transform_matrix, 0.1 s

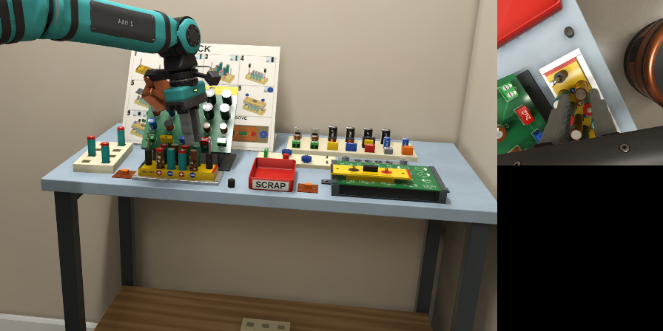R 548 -283 952, -5 -17 -98, -96 27 0, 24. Camera -696 -525 1312, 94 9 -32, 10 -99 3
matrix: -0.270 -0.962 -0.048 0.548 -0.947 0.274 -0.167 -0.283 0.174 0.001 -0.985 0.952; gripper: 0.024

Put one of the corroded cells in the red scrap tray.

matrix: -0.273 -0.961 -0.049 0.548 -0.946 0.278 -0.166 -0.283 0.173 0.001 -0.985 0.945
